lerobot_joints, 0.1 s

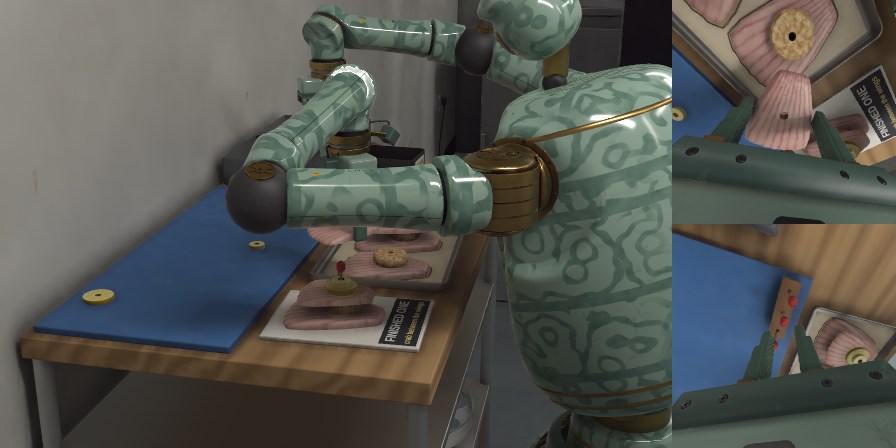R joints 126 17 -97 59 -116 121 42, 654 -140 141, -1 0 -100, -67 -74 0, 27. L joints 107 44 -69 130 152 -134 15, 415 167 97, 1 0 -100, -85 53 0, 73. Torso joints 160. Base. Camera -384 1405 601, 52 -79 -32, -84 -55 -1
{"right_j1.pos": 125.5, "right_j2.pos": 17.3, "right_j3.pos": -96.9, "right_j4.pos": 58.7, "right_j5.pos": -115.8, "right_j6.pos": 120.6, "right_j7.pos": 42.4, "right_grip.pos": 24, "left_j1.pos": 106.9, "left_j2.pos": 44.4, "left_j3.pos": -69.4, "left_j4.pos": 130.1, "left_j5.pos": 151.8, "left_j6.pos": -133.8, "left_j7.pos": 14.7, "left_grip.pos": 67, "t1.pos": 159.8, "forward.pos": 0.0, "left.pos": 0.0, "turn_left.pos": 0.0}

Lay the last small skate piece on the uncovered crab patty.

{"right_j1.pos": 125.4, "right_j2.pos": 17.3, "right_j3.pos": -96.9, "right_j4.pos": 58.7, "right_j5.pos": -115.8, "right_j6.pos": 120.5, "right_j7.pos": 42.5, "right_grip.pos": 24, "left_j1.pos": 109.0, "left_j2.pos": 37.9, "left_j3.pos": -70.8, "left_j4.pos": 130.9, "left_j5.pos": 151.8, "left_j6.pos": -131.6, "left_j7.pos": 3.4, "left_grip.pos": 65, "t1.pos": 160.3, "forward.pos": 0.0, "left.pos": 0.0, "turn_left.pos": 0.0}
